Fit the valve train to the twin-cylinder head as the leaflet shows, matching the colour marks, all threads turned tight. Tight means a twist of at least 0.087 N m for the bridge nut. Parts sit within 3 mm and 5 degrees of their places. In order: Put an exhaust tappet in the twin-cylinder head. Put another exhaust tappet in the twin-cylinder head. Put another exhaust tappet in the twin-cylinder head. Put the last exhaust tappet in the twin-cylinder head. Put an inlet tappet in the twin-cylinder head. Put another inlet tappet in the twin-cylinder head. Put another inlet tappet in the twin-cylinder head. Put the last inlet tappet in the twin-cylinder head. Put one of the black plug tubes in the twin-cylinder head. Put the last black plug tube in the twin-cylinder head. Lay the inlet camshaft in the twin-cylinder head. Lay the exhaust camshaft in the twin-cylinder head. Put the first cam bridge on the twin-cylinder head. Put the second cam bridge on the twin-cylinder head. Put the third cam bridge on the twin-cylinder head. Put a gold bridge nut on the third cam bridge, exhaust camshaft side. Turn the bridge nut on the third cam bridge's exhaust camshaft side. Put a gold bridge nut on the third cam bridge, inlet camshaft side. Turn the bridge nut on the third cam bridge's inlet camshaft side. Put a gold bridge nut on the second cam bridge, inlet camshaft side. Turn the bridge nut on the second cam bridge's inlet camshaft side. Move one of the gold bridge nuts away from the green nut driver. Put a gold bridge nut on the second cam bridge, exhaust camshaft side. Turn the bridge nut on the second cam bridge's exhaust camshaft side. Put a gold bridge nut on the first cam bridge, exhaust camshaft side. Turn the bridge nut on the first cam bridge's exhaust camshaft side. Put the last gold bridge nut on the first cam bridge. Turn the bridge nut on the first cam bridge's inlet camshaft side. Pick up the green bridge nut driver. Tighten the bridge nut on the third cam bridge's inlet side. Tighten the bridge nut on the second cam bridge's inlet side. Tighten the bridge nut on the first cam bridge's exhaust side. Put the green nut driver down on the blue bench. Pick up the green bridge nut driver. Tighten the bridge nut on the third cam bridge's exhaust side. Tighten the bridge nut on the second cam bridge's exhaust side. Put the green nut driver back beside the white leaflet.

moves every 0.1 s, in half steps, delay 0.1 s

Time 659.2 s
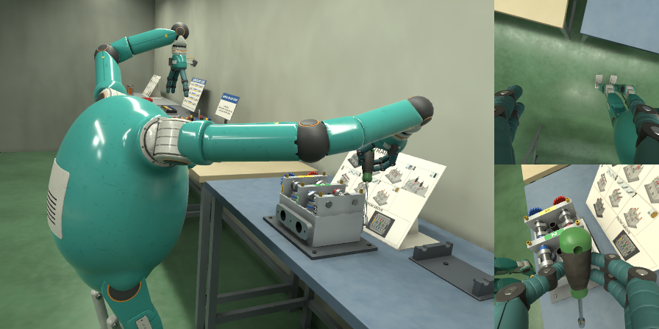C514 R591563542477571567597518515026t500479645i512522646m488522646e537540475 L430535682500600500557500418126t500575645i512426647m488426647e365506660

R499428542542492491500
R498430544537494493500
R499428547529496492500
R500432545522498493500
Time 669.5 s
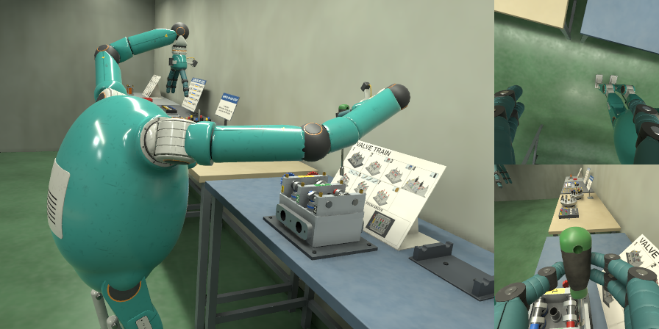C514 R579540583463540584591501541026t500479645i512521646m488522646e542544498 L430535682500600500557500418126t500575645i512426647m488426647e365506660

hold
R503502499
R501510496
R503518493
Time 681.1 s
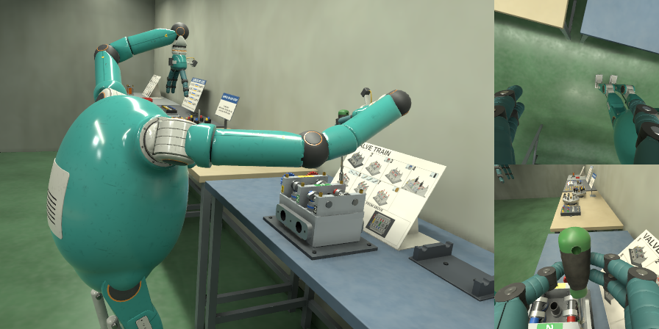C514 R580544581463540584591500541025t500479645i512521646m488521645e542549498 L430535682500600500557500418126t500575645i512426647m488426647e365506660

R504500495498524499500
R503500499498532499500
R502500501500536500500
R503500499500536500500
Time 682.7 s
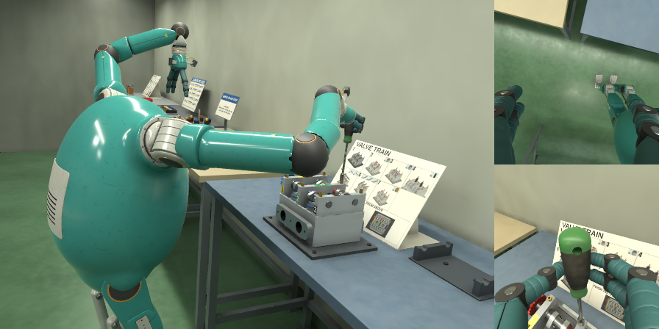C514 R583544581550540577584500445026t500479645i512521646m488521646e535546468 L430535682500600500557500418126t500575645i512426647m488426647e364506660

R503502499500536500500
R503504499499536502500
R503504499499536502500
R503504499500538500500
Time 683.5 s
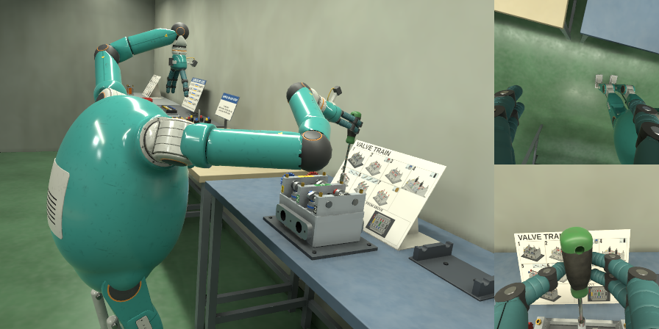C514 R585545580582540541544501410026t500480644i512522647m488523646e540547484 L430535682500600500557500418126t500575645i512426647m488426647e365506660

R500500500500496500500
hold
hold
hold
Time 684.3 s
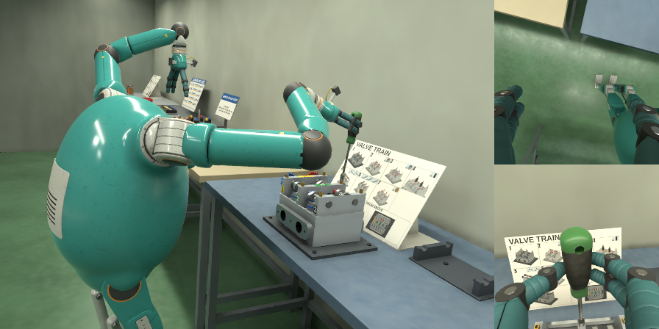C514 R585544580586540533536501407026t500480645i512522647m488523646e541548488 L430535681500600500557500418126t500575645i512426647m488426647e364506660

hold
hold
hold
hold
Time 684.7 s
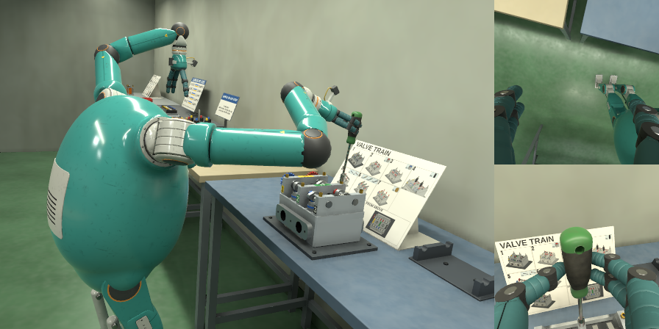C514 R585544579587540528530501405026t500480645i512522647m488523646e541547493 L430535682500600500557500418126t500575645i512426647m488426647e365506660

R500500500
R496500499501496498500
R493500497502490494500
R491500496502488494500
R490498498502488494500
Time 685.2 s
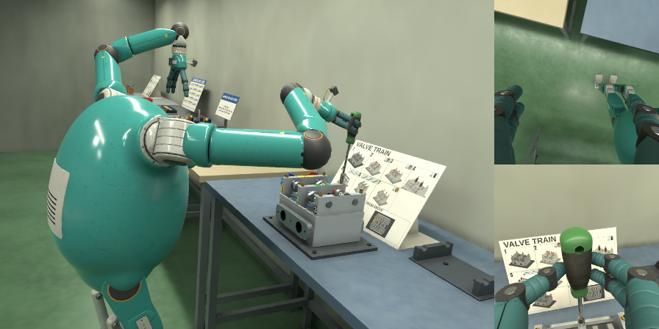C514 R584544579587538532534501406026t500480645i512522647m488522646e541548490 L430535682500600500557500418126t500575645i512426647m488426647e364506660

R494496500e499512491
R497492501e500512504
R501492503e502506507
R502492501
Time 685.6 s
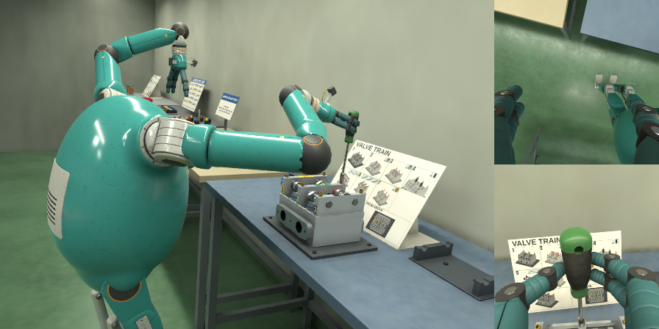C514 R583544579586535537539501408026t500479645i512522647m488522646e541550488 L430535682500600500557500418126t500575645i512426647m488426647e364506660

R500498500
hold
hold
R500474500
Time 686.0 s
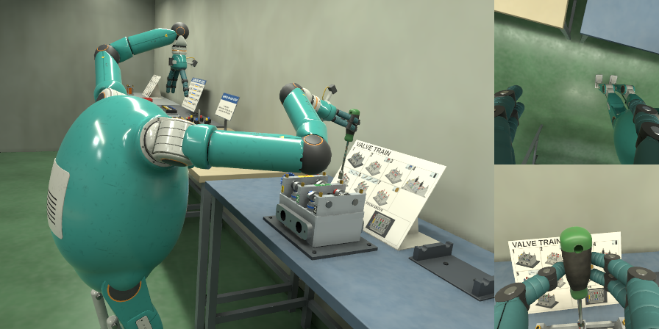C514 R583543579586535537539501408026t500479645i512522647m488522646e541550488 L430535682500600500557500418126t500575645i512426647m488426647e364506660

R500454500
R498464499
hold
hold
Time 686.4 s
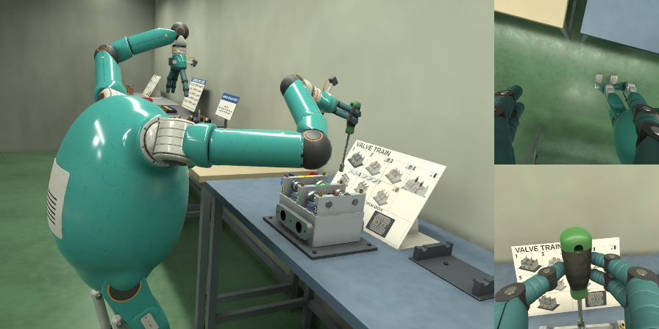C514 R583536579586535537539501408026t500479645i512522647m488522646e541547490 L430535682500600500557500418126t500575645i512426647m488426647e364506660

hold
L500500500
B504502506
B510506516
B517510528
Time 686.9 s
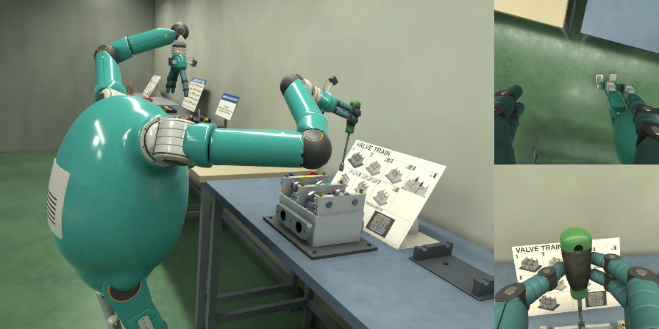C514 R583536580586535538540501408026t500479645i512522647m488522646e542547491 L429535682500600500558500418126t500575645i512426647m488426647e364506660

B524514539
B530518548
B534522557
B538525564
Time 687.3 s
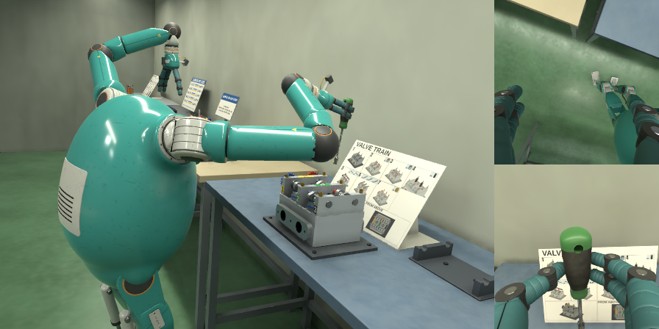C514 R583536609581535547550501413026t500479645i512522647m488522646e552547515 L419535692500600500567500426126t500575645i512426647m488426647e356506664

B542527570
B544529573
B545530576
B546530577
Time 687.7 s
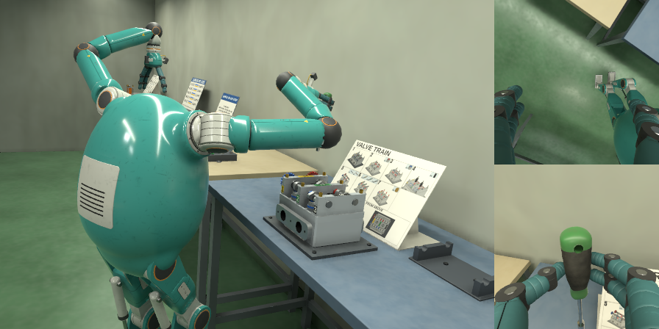C514 R573536662569535563567501426026t500479645i512522647m488522646e562547564 L395535709500600500581500441126t500575645i512426647m488426647e340506667

Rt500527488i500476490 B545529576
B543528573
B540526567
B536524561
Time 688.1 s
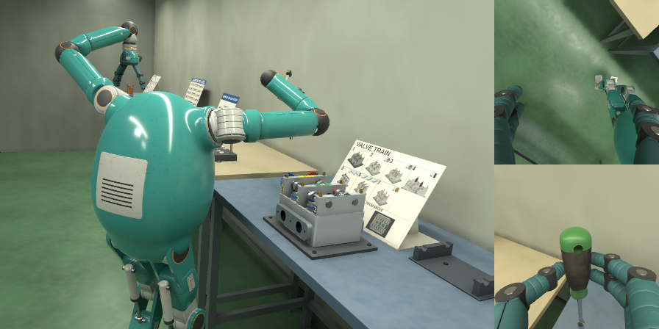C514 R550536717553535577582501443026t500479645i512521646m488522646e562547618 L366535721501600500592499462126t500575645i512426647m488426647e322506667

B532521554
R498498497500498500500 B527517545
B521512535
B514508524
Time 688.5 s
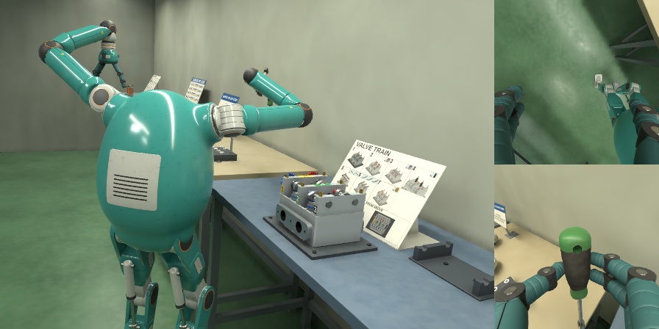C514 R525536752539535585591501458026t500479645i512521646m488521646e554547657 L342536725501600500597499478126t500575645i512426647m488426647e308506665

B508504513
hold
hold
hold
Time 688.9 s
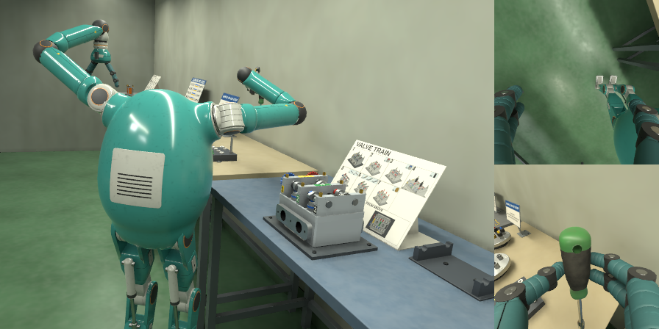C514 R517536761534535587593501463026t500479645i512521646m488521646e550547668 L336535725501600500598499482126t500575645i512426647m488426647e305506664

R500500500
hold
hold
hold
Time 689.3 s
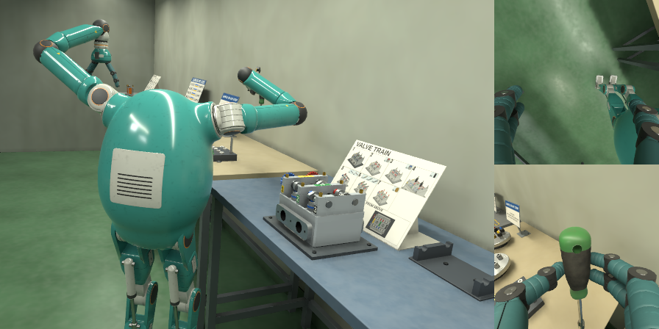C514 R517536760534535587593501463026t500479645i512521646m488521646e551547667 L336535725500600500598500482126t500575645i512426647m488426647e305506664

hold
R510502489495500504500
R523506479491502510500
R535516467488504516500
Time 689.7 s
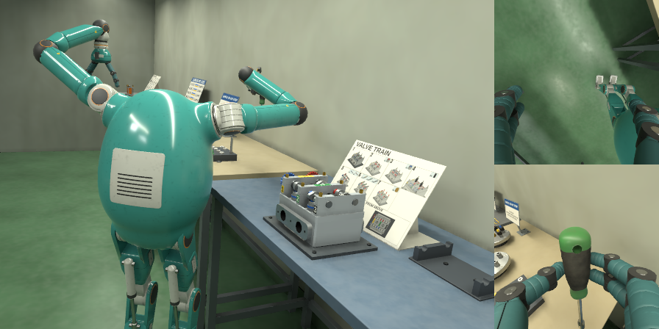C514 R519537759534538586593502463026t500479645i512521646m488521646e551547666 L336535725500600500598500482126t500575645i512426647m488426647e305506664

R547528457483504521500
R558540448479506522500
R565546440478508525500e539500430
R568550437477510526500e536496425
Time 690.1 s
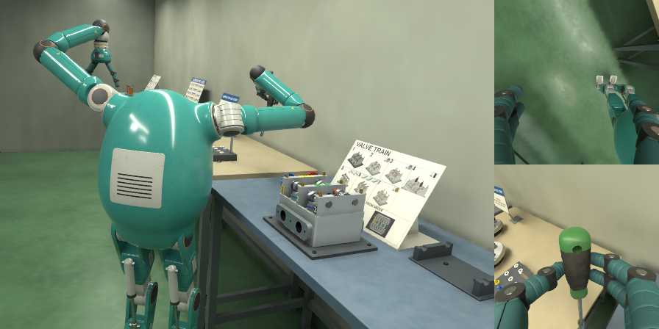C514 R530544749530554579590512458026t500479645i512521646m488521646e557548657 L336535725500600500598500482126t500575645i512426647m488426647e305506664

R567550439477510526500e530496425
R567552439476510524500
R567554439475510522500
R566554442476512524500
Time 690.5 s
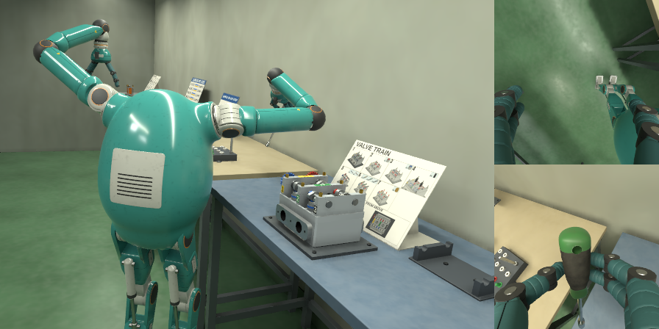C514 R545557735523572565584520449026t500479645i512521646m488521646e564547640 L336535725500600500598500482126t500575645i512426647m488426647e305506664

R566554442473512523500
R566554442472512521500
R566554442474514520500
R565556440474516520500
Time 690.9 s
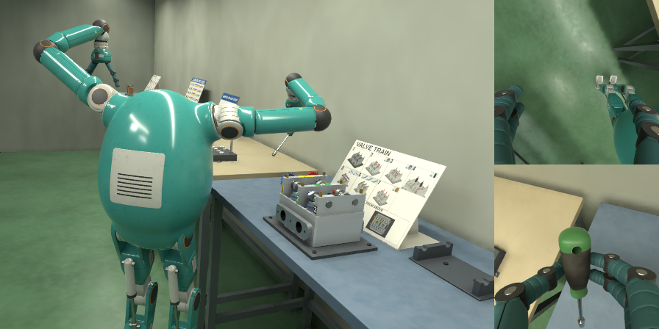C514 R560569721515587548574522437026t500479645i512521646m488521646e567545627 L336535725500600500598500482126t500575645i512426647m488426647e305506664

R564556443473516519500
R566558442472514517500
R566558442472514517500
R568558441471516518500
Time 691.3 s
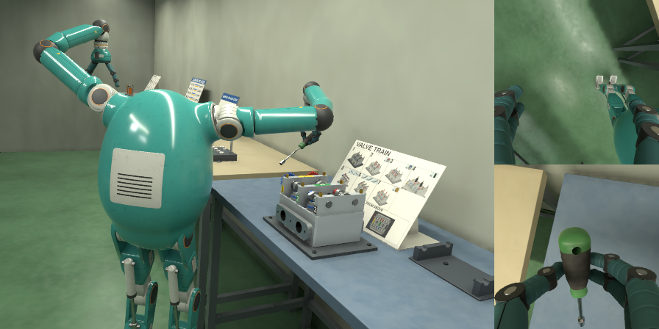C514 R574582708506596528564518425026t500479645i512521646m488521646e567544619 L336535725500600500598500482126t500575645i512426647m488426647e305506664

R566558442470516516500
R564560443471516513500
R565560445471518513500
R565562445470518511500
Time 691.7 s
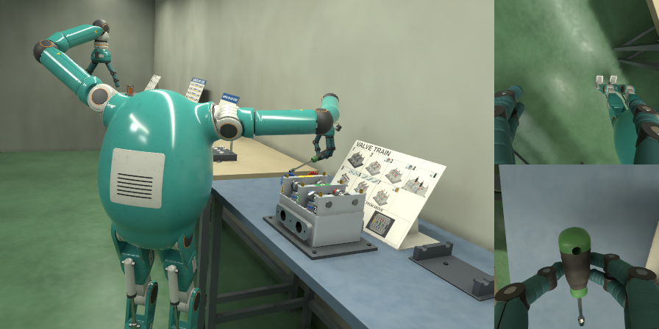C514 R589596695497600506552507415026t500479645i512521646m488521646e568547620 L336535725500600500598500482126t500575645i512426647m488426647e305506664

R564564443470516511500
R564564443472514510500
R560564449475512507500
R547560459480510505500
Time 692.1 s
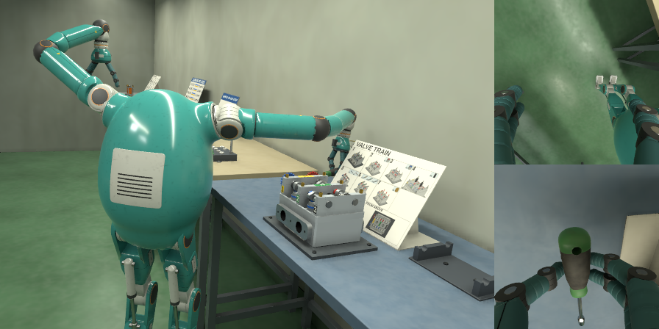C514 R603610682487598485542492409026t500478645i512521646m488521646e567555628 L336535725500600500598500482126t500575645i512426647m488426647e305506664

R532554473486508502500
R516544486
R506534495
R502516499
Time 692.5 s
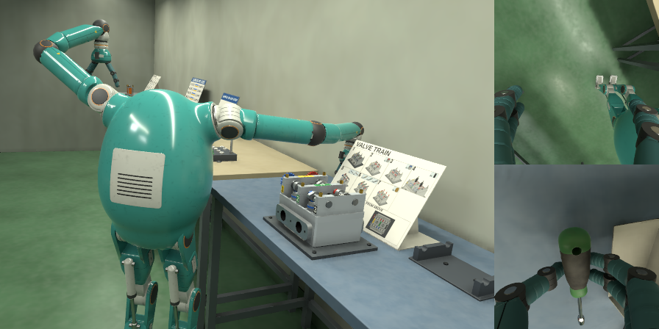C514 R608621676484596478538485409026t500478645i512521646m488521646e565561636 L336535725500600500598500482126t500575645i512426647m488426647e305506664

hold
hold
R500500500498500501500
hold
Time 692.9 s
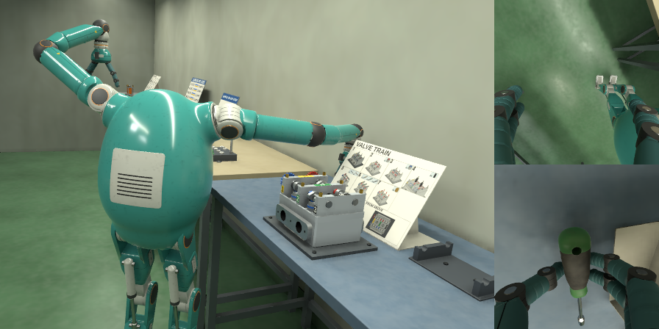C514 R609623676485596478538485409026t500478645i512521646m488521646e565562636 L336535725500600500598500482126t500575645i512426647m488426647e305506664

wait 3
R500498500
hold
hold
R500508500499500503500
R500518500498502505500
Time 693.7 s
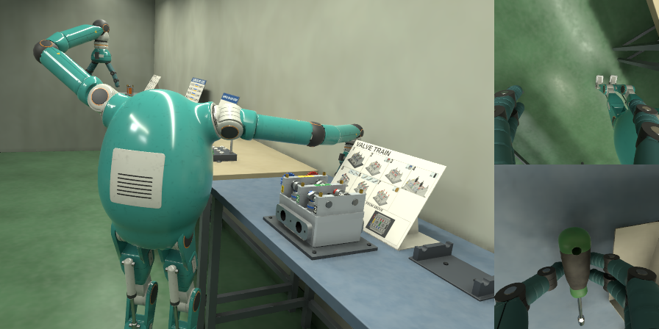C514 R609623676485596477538484409026t500478645i512521646m488521646e565562637 L336535725500600500598500482126t500575645i512426647m488426647e305506664

R498524501498502505500
R500520500498502505500
R500512500499500503500
hold
